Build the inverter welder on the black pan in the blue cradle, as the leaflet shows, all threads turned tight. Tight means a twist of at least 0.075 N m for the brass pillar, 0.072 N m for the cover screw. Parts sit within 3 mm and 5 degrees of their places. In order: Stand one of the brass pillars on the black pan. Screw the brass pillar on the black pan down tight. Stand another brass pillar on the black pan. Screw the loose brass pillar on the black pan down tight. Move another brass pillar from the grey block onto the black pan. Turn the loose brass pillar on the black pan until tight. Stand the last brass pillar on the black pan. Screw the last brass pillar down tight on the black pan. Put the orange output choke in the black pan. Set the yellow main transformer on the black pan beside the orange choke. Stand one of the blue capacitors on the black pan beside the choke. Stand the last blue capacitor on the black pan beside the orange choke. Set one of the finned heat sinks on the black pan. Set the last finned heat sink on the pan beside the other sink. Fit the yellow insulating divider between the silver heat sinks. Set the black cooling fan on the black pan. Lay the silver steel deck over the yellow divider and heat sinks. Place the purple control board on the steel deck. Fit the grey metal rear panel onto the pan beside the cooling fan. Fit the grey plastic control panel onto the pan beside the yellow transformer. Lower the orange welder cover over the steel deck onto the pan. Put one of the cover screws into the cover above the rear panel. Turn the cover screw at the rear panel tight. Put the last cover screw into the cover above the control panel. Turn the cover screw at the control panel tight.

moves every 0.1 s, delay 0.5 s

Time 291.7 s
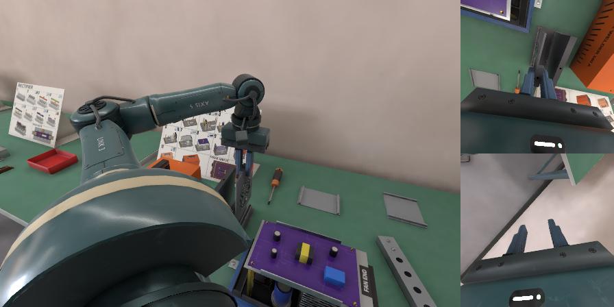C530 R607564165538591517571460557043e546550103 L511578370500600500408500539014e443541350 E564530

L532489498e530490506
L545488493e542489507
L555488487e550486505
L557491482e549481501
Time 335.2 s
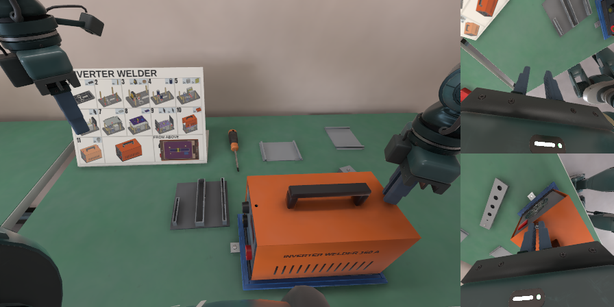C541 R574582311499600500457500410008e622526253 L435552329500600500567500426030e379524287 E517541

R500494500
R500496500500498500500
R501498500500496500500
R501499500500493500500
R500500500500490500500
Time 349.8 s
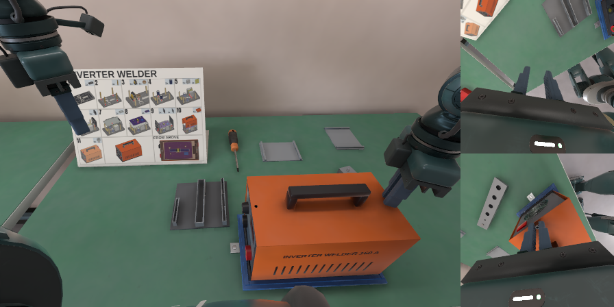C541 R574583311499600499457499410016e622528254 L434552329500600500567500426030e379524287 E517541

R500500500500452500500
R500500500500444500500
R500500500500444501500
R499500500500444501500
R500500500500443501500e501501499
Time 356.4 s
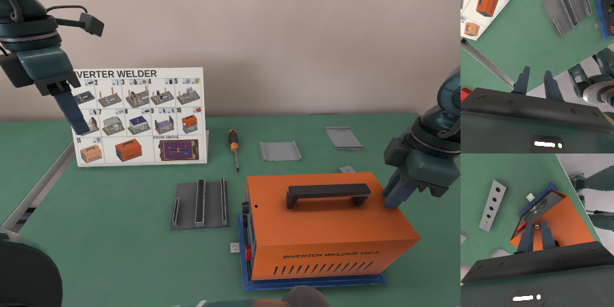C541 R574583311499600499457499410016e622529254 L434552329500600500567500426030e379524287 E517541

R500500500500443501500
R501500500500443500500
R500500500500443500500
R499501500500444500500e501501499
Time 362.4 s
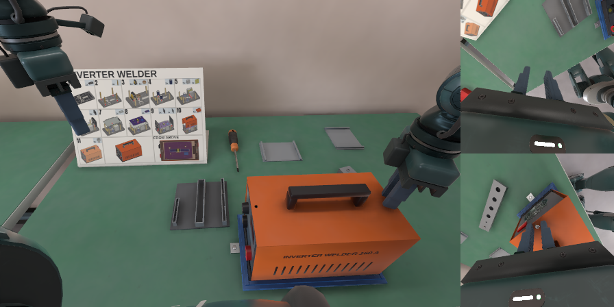C541 R574583311499600499458499409015e622529254 L434552329500600500567500426030e379524287 E517541

R500501500500444500500e500500500
R500500500500443500500
R500500500500443501500
R500500500500444501500
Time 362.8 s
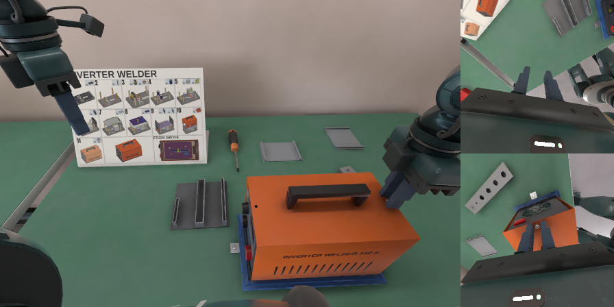C541 R574583311499600499513499401015e623530254 L434552329500600500567500426030e379524287 E517541

R500500500501444501500
R500500500501443500500
R500500500500444500500e500500500
R500500500499444500500
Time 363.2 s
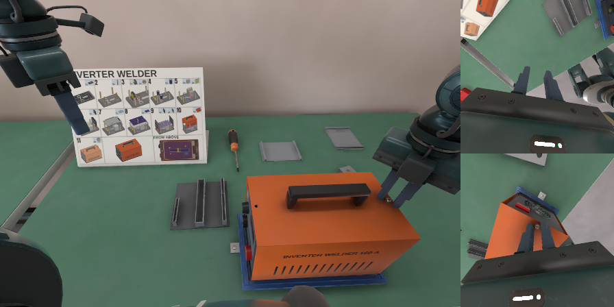C541 R574583311499600499583500445015e623531254 L435552329500600500567500426030e379524287 E517541

R500500500500443501500
R500500500500443501500
R500500500500444500500
R500500500500444500500e501500499
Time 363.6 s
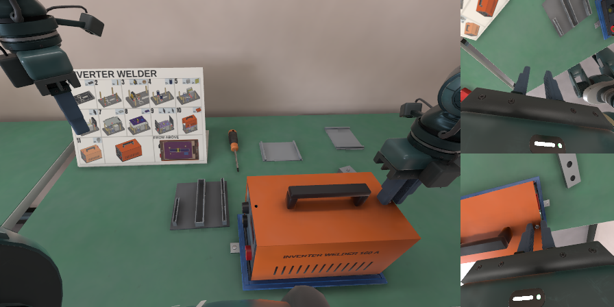C541 R574583311500600499597501526015e623532254 L434552329500600500567500426030e379524287 E517541

R500500500500444501500
R500500500500443501500
R500501500500443500500
R500500500500444500500
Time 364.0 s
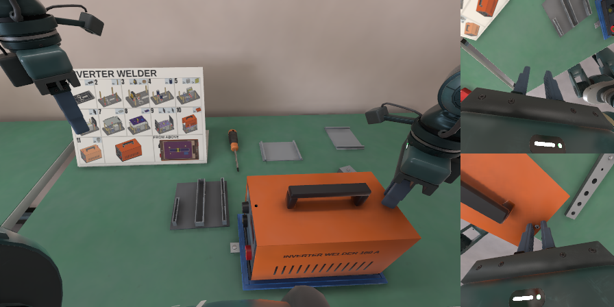C541 R574583311500600499544501590015e623534254 L434552329500600500567500426030e379524287 E517541

R500500500500444501500e500501500
R500500500500443501500
R500500500500444500500
R500500500500444500500
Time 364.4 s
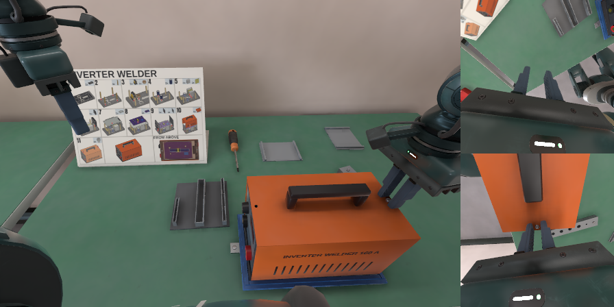C541 R574583311500600499461501592015e623535254 L434552329500600500567500426030e379524287 E517541

R500500500500443501500e500501500
R500500500500447500485
R500500500500467500500
hold
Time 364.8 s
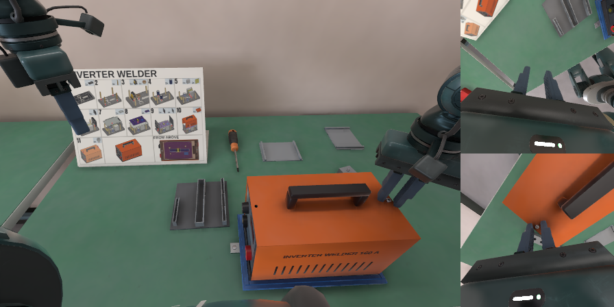C541 R574583311500600499405500532015e623536255 L434552329500600500567500426030e379524287 E517541

hold
R500500500500504500500
R500500500500523500500
R500500500500545500500
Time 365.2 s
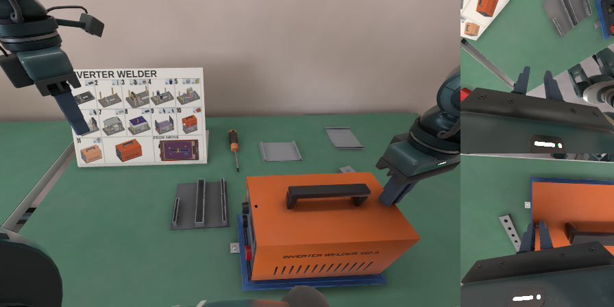C541 R574583311500600499408499462008e623536255 L434552329500600500567500426030e379524287 E517541

R500500500500555500500e501496498
R500500500500556499500
R500500500500557499500
R500500500500556500500
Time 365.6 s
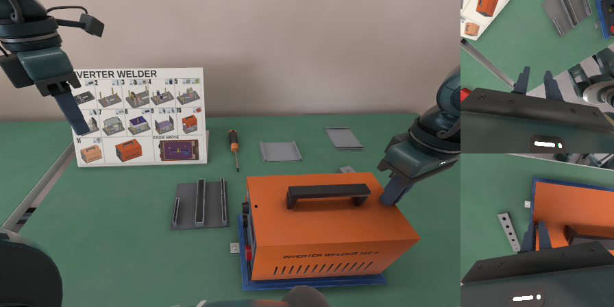C541 R574583311499600499403499475008e623536255 L434552329500600500567500426030e379524287 E517541

R500500500500556500500
R500500500500556500500e500494499
R500500500500556499500
R500500500500557499500
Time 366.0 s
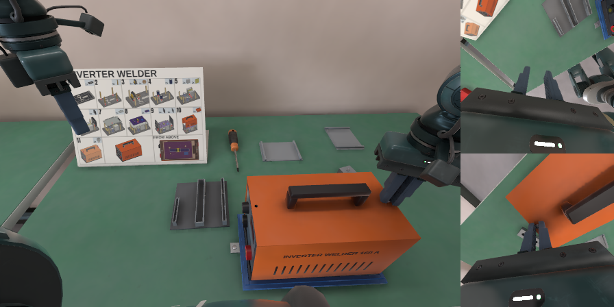C541 R574583311500600499417500556008e623535255 L434552329500600500567500426030e379524287 E517541

R500500500500557500500
R500500500500557500500
R500500500500556500500
R500500500500556499500e500494499
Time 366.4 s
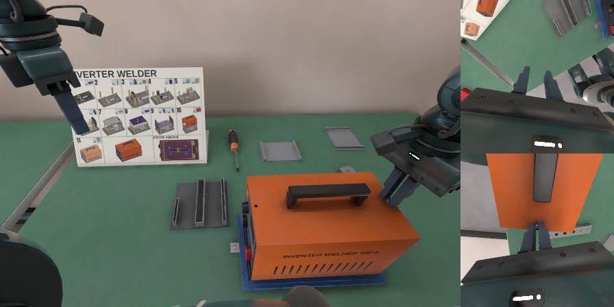C541 R574583311500600499487501599008e623533254 L434552329500600500567500426030e379524287 E517541

R500500500500556499500
R500500500500556500500
R500500500500556500500
R500500500500557500500
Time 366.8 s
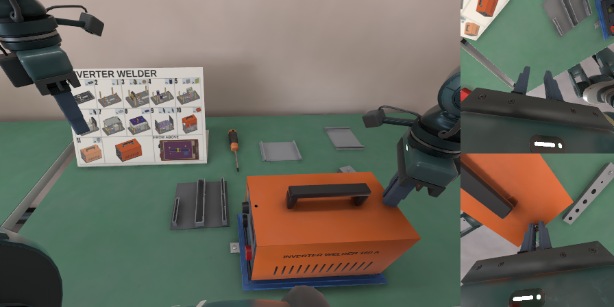C541 R574583311499600499566501575008e623533254 L434552329500600500567500426030e379524287 E517541

R500500500500557500500
R500500500499557500500e499496501
R500500500499556500500
R500500500500556499500
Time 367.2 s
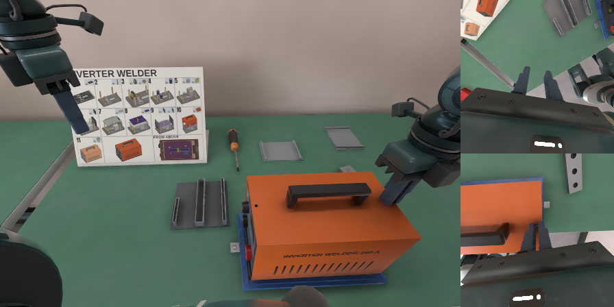C541 R574583311499600500600501500008e623532254 L434552329500600500567500426030e379524287 E517541

R500500500500557499500
R500500500500556500500e498494501
R500500500500556500500
R500500500500553499500
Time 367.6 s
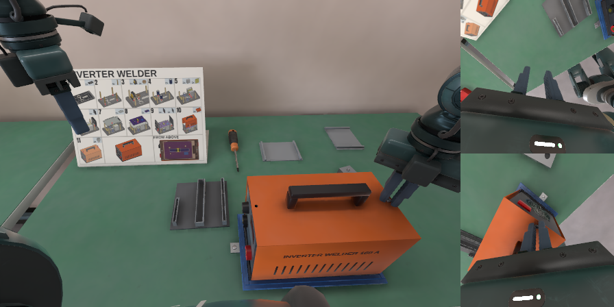C541 R574583311499600499565500424008e623531254 L434552329500600500567500426030e379524287 E517541

R500500500500533500500
R500500500500511500500
hold
hold
